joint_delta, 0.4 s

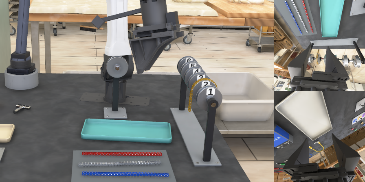R joints -16 0 107 59 69 -9, 350 -327 115, 31 29 -91, 3 95 31, 75. L joints -25 -9 99 75 96 52, 303 396 181, 19 21 -96, -96 22 -14, 49. Camera 1287 473 489, -93 -8 -35, -11 99 4

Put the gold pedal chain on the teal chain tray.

L533588388556578299493
